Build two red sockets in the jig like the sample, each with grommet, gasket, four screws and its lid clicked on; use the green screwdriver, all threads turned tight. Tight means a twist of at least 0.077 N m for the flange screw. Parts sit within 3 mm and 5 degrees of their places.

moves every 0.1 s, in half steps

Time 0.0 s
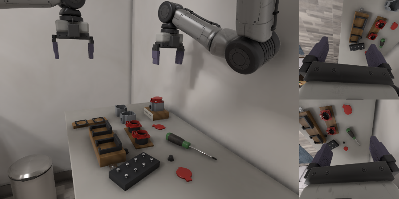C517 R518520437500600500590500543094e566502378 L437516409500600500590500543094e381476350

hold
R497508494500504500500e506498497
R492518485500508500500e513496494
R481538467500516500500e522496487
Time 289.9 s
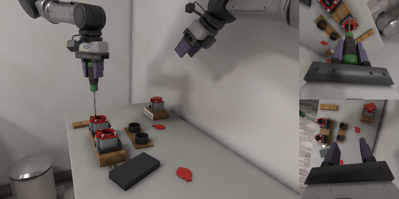C517 R528508412452574547570500572050e568479311 L453530405501600503404500528029e387468450

L500502500500376500500
L498502500500378500500
L498500500500380500500e473532443
L498500500500380502500e480528450
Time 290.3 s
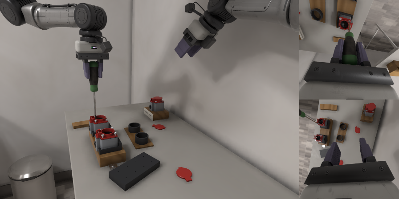C517 R528508412452574547570500572050e568479311 L453530405499600502412500453029e379476437

L500500500500380502500
L500500498500378500500
L500500498502378500500
L500500498502376500500
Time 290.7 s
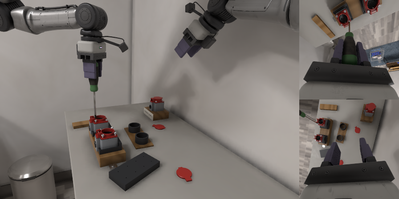C517 R528508412452574547570500572050e568479311 L453530405497600500491500400029e375482423

L502500498500376500500e485524425
L500500498500376500500
L500500500500378500500
L500502498500378500500
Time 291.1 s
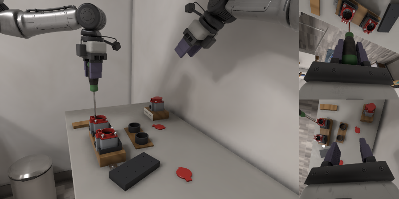C517 R528508412452574547570499572050e568479311 L453530405498600497572500431029e372487406

L502500498502376500500
L504500499502376500500e510518405
L504500499500376500500
L502500500500376500500
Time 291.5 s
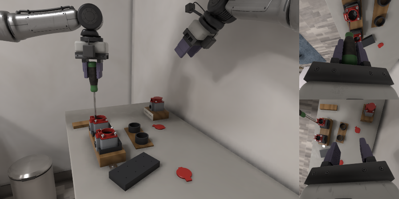C517 R528508412452574547570500572050e568479311 L453530405500600497600500503029e374491386

L502500498500378500500
L502500500500378500500
L502498502502376500500
L502498502502376500500
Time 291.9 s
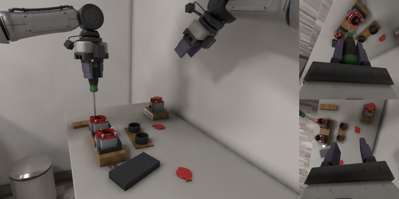C517 R528508412452574547570500572050e568479311 L453530405503600498551500586029e384491361

L502498500500378500500
L504500501500380500500e590478401
L504500501500418502500
L502498502502464502500
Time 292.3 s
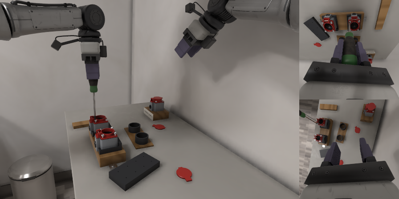C517 R528508412452574547570500572050e568479311 L453531404503600500475501597029e400487342

hold
hold
L504508501500506498500
L505516503500516498500
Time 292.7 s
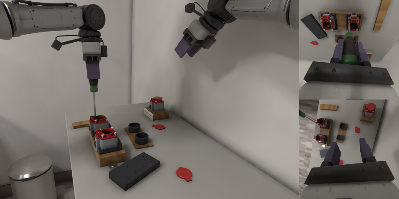C517 R528508412452574547570499572050e568479311 L454531405503600501472500596029e401487341

L503512504500556498500
L502508500502598498500e423520582
L500508500502622498500e409520605
L500508500502626498500e418514614
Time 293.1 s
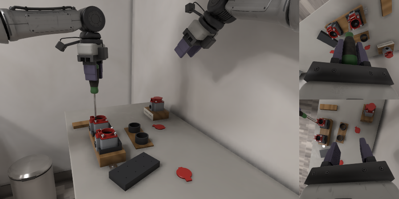C517 R528508412452574547570500572050e568479311 L454532405503600498530501595029e388491355

L500506498502626500500e433508615
L500506498502626500500
L498506500500626500500
L498506500500626500500e465492615
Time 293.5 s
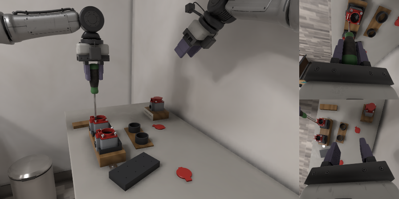C517 R528508412452574547570499572050e568479311 L454532405501600496594501535029e377492379

L498506500502624500500
L498506500502626500500
L498506502502626500500
L498506502500626500500
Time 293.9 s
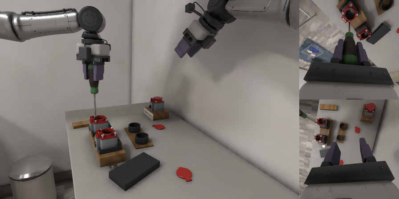C517 R528508412452574547570499572050e568479311 L453532405498600496586500449029e373489400

L498506502502624500500
L498506502502626500500e508474592
L500506502502626500500
L501506504502626500500
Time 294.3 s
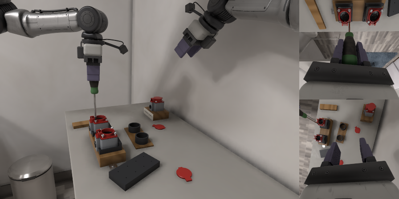C517 R528508412452574547570499572050e568479311 L453532405496600499514499401029e374484419

L500506502502626500500
L500506502502626498500
L500506502502626498500
L502506502502624498500
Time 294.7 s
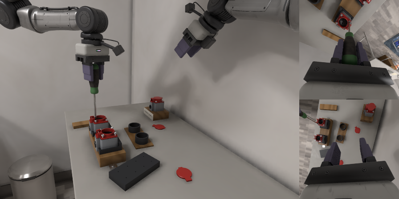C517 R528508412452574547570499572050e568479311 L453532405497600502431499427029e378478433

L502506502502626500500e535464570
L502506502502626500500
L502506502502626498500
L502506500502626498500
